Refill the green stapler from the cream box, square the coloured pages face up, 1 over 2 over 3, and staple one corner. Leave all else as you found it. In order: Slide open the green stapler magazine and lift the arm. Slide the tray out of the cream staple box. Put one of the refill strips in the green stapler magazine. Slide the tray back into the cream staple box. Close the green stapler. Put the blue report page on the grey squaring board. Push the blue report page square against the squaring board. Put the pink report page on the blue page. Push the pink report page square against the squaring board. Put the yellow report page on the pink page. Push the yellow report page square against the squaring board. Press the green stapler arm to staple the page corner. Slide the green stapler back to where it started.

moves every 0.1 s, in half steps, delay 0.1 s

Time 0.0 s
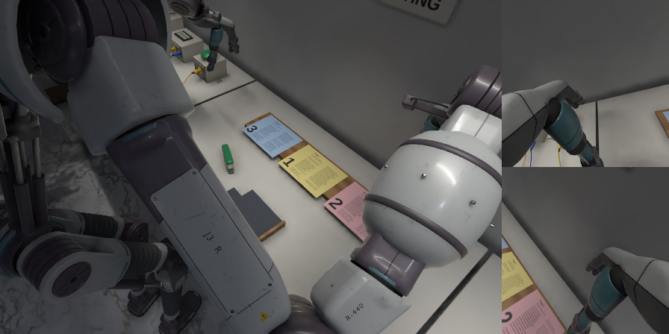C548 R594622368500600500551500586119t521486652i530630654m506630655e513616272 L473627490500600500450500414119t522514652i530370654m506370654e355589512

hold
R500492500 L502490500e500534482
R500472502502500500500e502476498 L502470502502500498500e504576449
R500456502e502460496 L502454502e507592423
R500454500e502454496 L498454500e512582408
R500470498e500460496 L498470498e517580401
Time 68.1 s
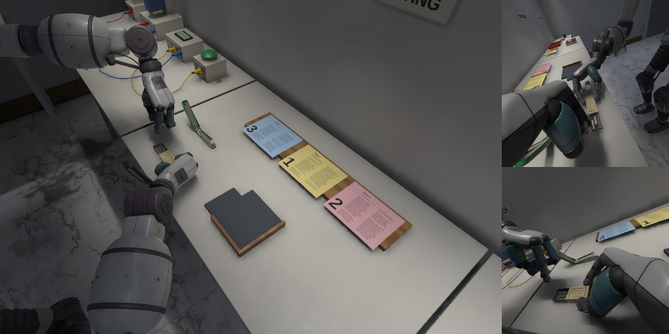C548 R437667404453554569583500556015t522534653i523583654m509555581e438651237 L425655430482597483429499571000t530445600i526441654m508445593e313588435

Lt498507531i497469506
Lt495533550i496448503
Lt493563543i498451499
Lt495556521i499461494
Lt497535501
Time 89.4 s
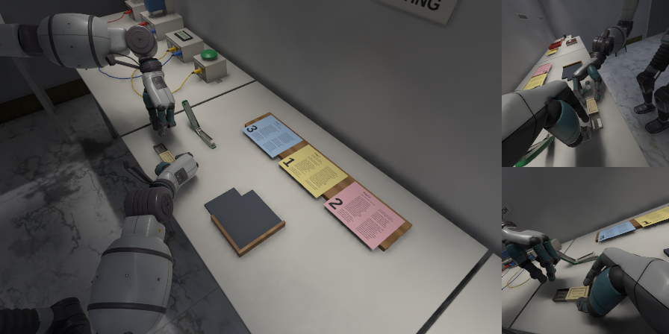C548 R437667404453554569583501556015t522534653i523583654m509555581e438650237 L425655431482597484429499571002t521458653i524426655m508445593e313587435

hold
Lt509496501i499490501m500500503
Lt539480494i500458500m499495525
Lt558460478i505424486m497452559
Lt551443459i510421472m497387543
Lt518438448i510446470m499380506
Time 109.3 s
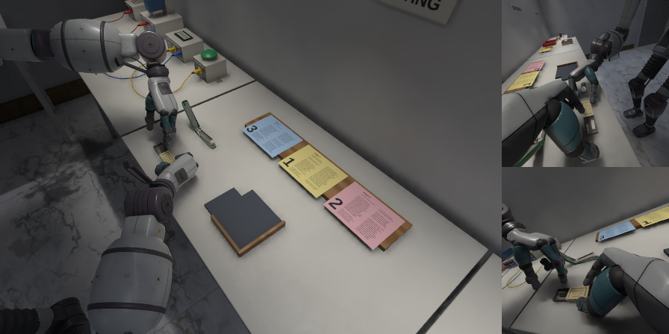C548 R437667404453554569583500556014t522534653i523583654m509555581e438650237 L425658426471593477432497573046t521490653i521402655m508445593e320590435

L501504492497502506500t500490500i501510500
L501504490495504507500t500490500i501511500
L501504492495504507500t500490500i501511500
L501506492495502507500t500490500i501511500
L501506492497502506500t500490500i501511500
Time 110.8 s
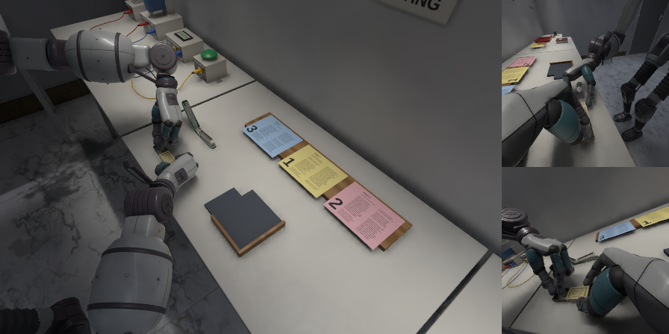C548 R437667404453554569583500556014t522534653i523583654m509555581e438650237 L426663421462588472435496576000t522456654i524429655m508445593e327595434

L500506502
L500506500
hold
hold
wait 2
L500502500
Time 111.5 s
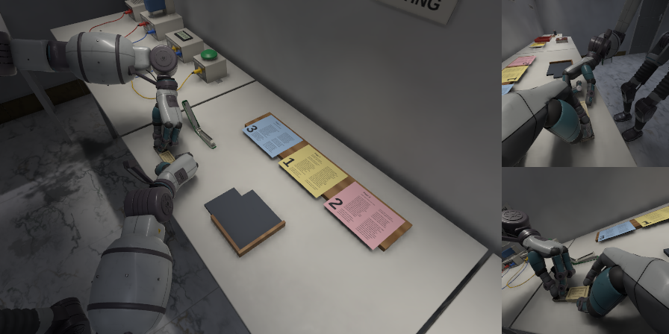C548 R437667404453554569583500556014t522534653i523583654m509555581e438650237 L425664421462588472435496576000t521455653i524429655m508445593e327595433

L500504500
L500506500
L502506500
L502506500
L500506500
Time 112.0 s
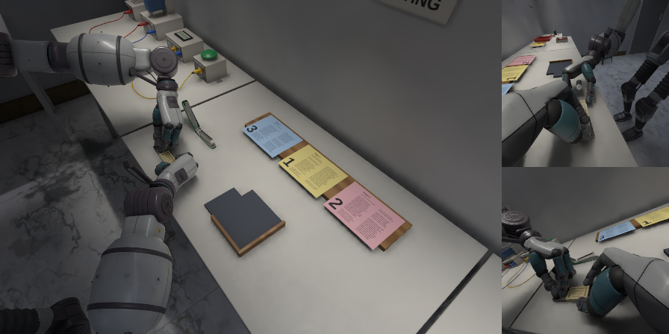C548 R437667404453554569583500556014t522534653i523583654m509555581e438650237 L426665421462588472435496576000t521455653i524429655m508445593e327596433

L500506500
hold
hold
hold
hold
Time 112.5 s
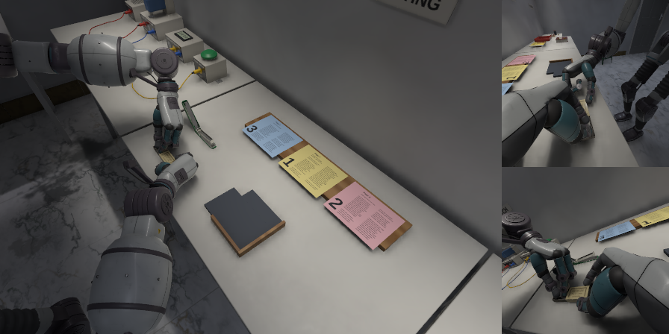C548 R437667404453554569583500556014t522534653i523583654m509555581e438650237 L426666421462588472435496576000t521455653i524429655m508445593e327596433

Lt500497500i500503500
Lt500495500i500505500
Lt500495500i499500500
Lt500499499i501502499
Lt500495498i501506498m500500497
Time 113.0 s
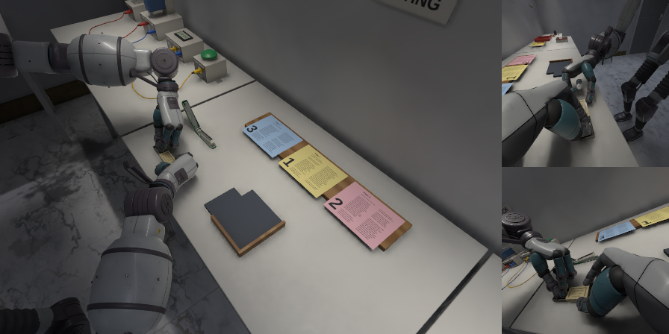C548 R437667404453554569583500556014t522534653i523583654m509555581e438650237 L426666421462588472435496576000t522451654i524431655m508445593e327596433

Lm500501496
Lm500500496
Lm500500496
Lm500500496
hold
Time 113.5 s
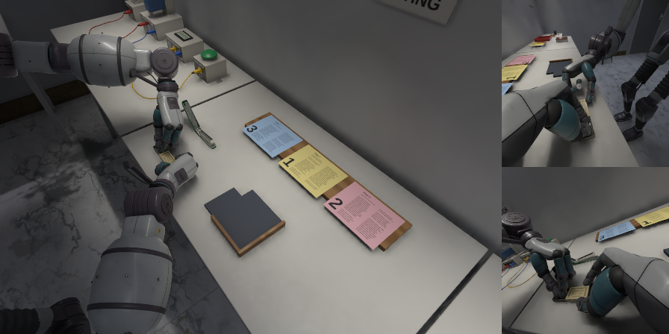C548 R437667404453554569583500556014t522534653i523583654m509555581e438650237 L426666421462588472435496576000t522452653i525432655m508446587e327596433

Lm500500497
hold
hold
hold
hold
hold
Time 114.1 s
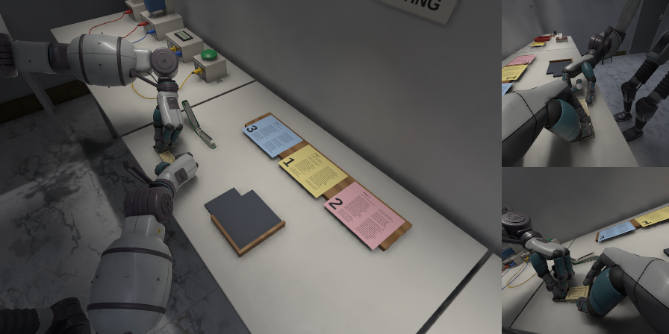C548 R437667404453554569583500556014t522534653i523583654m509555581e438650237 L426666421462588472435496576000t522452653i525432655m508446584e327596433

hold
hold
hold
hold
hold
hold
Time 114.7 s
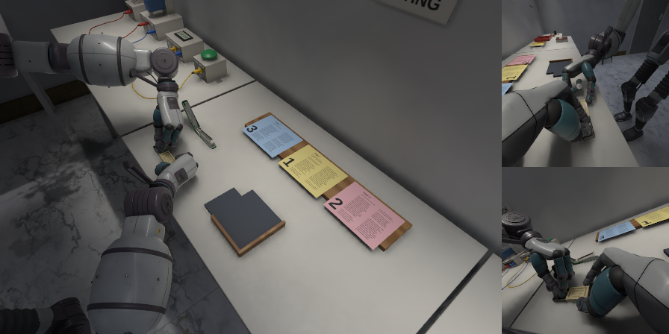C548 R437667404453554569583500556014t522534653i523583654m509555581e438650237 L426666421462588472435496576000t522452653i525432655m508446584e327596433

hold
hold
hold
hold
hold
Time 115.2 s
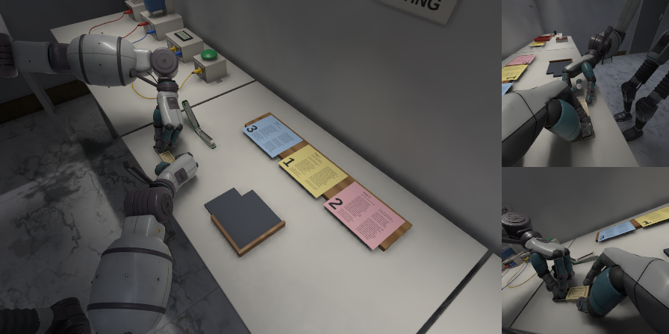C548 R437667404453554569583500556014t522534653i523583654m509555581e438650237 L426666421462588472435496576000t522452653i525432655m508446584e327596433

hold
hold
hold
hold
hold
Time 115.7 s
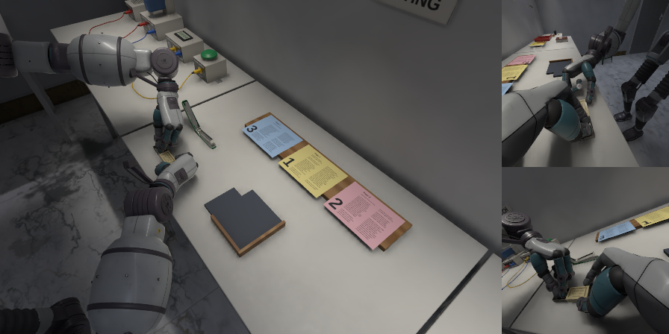C548 R437667404453554569583500556014t522534653i523583654m509555581e438650237 L426666421462588472435496576000t522452653i525432655m508446584e327596433

hold
hold
hold
hold
hold
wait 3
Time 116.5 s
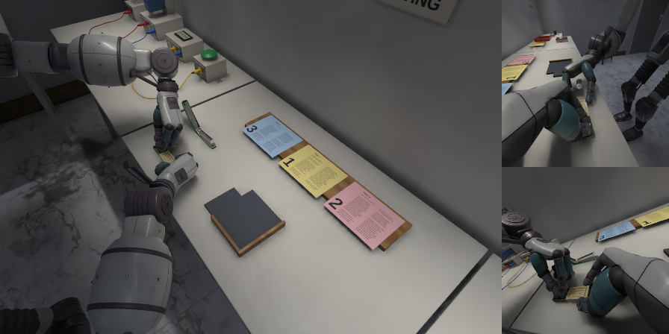C548 R437667404453554569583500556014t522534653i523583654m509555581e438650237 L426666421462588472435496576000t522452653i525432655m508446584e327596433

hold
hold
hold
hold
hold
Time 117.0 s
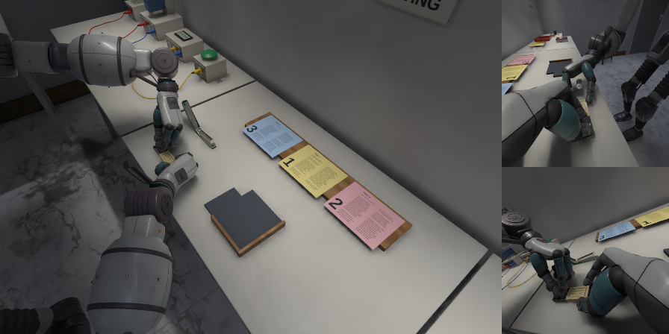C548 R437667404453554569583500556014t522534653i523583654m509555581e438650237 L426666421462588472435496576000t522452653i525432655m508446584e327596433

hold
hold
hold
hold
hold
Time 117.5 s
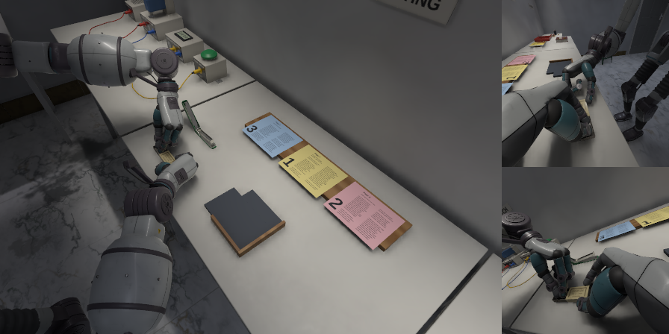C548 R437667404453554569583500556014t522534653i523583654m509555581e438650237 L426666421462588472435496576000t522452653i525432655m508446584e327596433

hold
hold
hold
hold
hold
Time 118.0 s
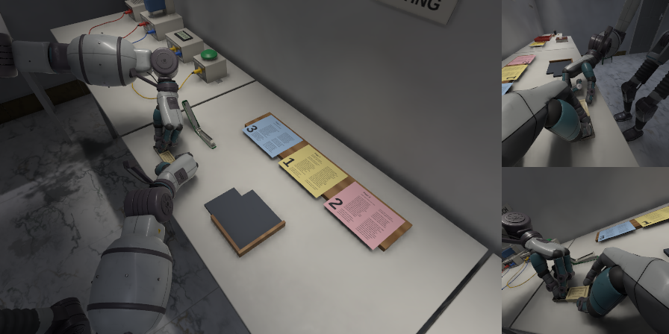C548 R437667404453554569583500556014t522534653i523583654m509555581e438650237 L426666421462588472435496576000t522452653i525432655m508446584e327596433

hold
hold
hold
hold
hold
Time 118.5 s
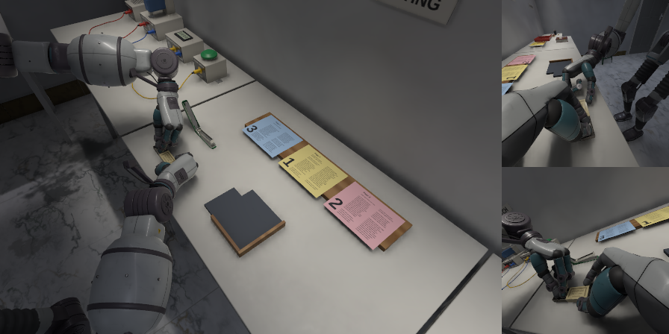C548 R437667404453554569583500556014t522534653i523583654m509555581e438650237 L426666421462588472435496576000t522452653i525432655m508446584e327596433

hold
hold
hold
hold
hold
hold
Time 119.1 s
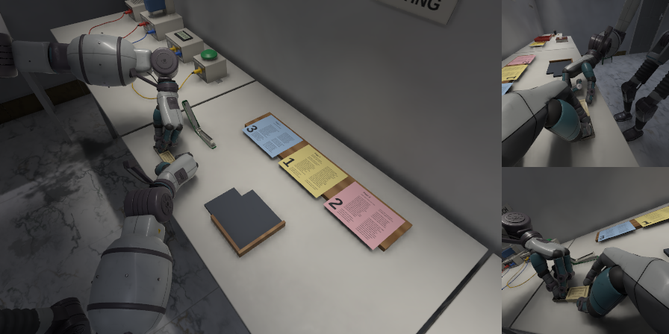C548 R437667404453554569583500556014t522534653i523583654m509555581e438650237 L426666421462588472435496576000t522452653i525432655m508446584e327596433

hold
hold
hold
hold
hold
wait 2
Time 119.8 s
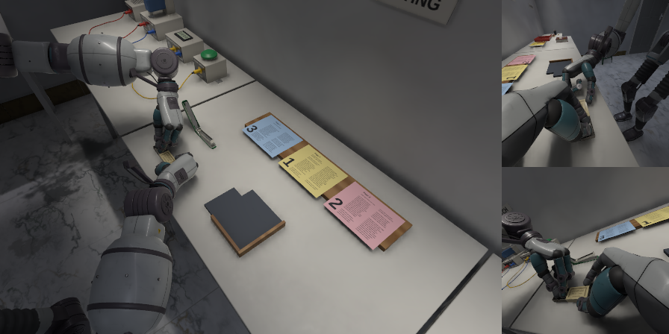C548 R437667404453554569583500556014t522534653i523583654m509555581e438650237 L426666421462588472435496576000t522452653i525432655m508446584e327596433

hold
hold
hold
hold
hold
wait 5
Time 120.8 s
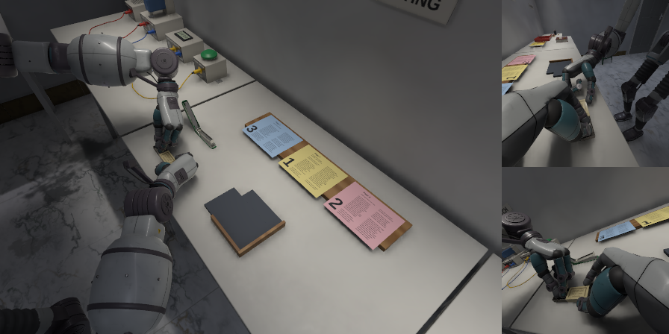C548 R437667404453554569583500556014t522534653i523583654m509555581e438650237 L426666421462588472435496576000t522452653i525432655m508446584e327596433

L500498500
L500492500
L500486500t500496499i500504499
L500482500
L498482500m500500501
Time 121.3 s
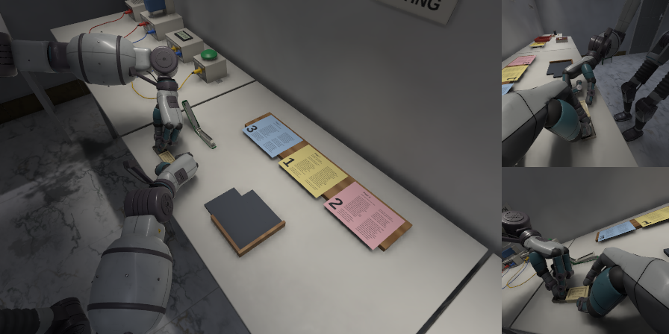C548 R437667404453554569583500556014t522534653i523583654m509555581e438650237 L426664421462588472435496576000t521451653i525434655m508446584e327595434

L498484502
L500490502
hold
Li501503499
Lt501496499i501504499
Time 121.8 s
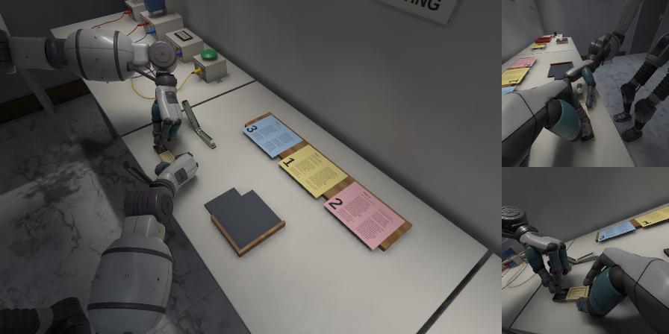C548 R437667404453554569583500556014t522534653i523583654m509555581e438650237 L426661422462588472435496576000t521451653i525434655m508446585e327594434

L498498502502500500500
L496488517507496489500t501499499i500501499m500500501
L494478533514492478500t500504500i499496500m500500505
L491472541519488474500t500507500i499493500m500500507e433464510
L492474537519488474500i499493501m500500506e436462507
L495484525512494483500
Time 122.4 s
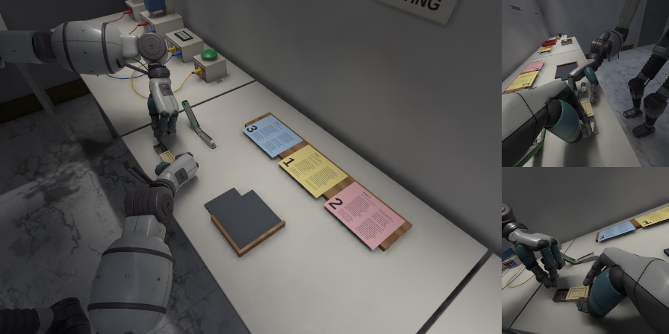C548 R437667404453554569583501556014t522534653i523583654m509555581e438650237 L425657429477595481430497572000t521455653i524429655m508446591e315588435

Li500498500
Lm500500501
L502500500
hold
hold
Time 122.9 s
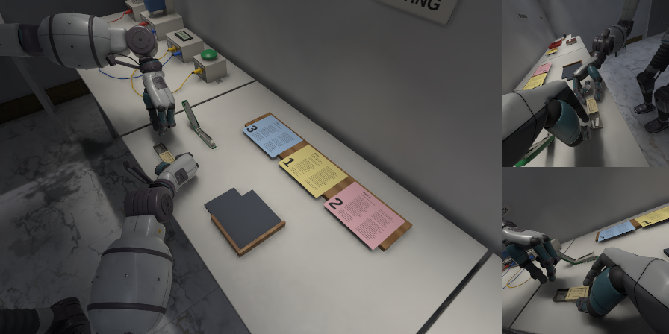C548 R437667404453554569583501556014t522534653i523583654m509555581e438650237 L425655431482597484429499571001t521457653i524426655m508446593e313587435

Li500499500
Lt518494500i499483502m500500507
Lt546475490i501447498m498486538
Lt558454472i503420481m496433561
Lt542440454i511424467m498380532
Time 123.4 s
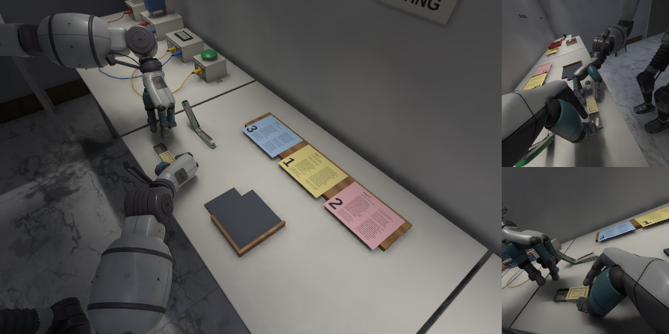C548 R437667404453554569583500556014t522534653i523583654m509555581e438650237 L425655431482597484429499571008t556443649i524389656m507440621e313587435

Lt505437447i511455472m500384489
Lt490459465i509481485m502433470
Lt493484484i504493493m501487490
Lt500502502i498509509m500510508
Lt498519513i490546530m499557526
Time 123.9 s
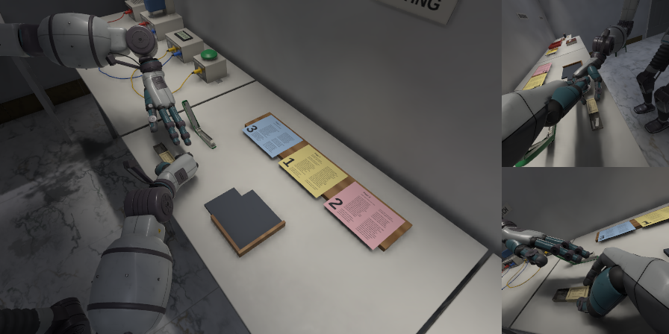C548 R437667404453554569583500556014t522534653i523583654m509555581e438650237 L425655431482597484429499571032t578375592i536327624m506317632e313587435

Lt486534517i489587533m500607501
Lt470547509i494591518m502610456
Lt459551497i499565500m503565444
Lt469536490m502519465
Lt484518493i501511497m501503490
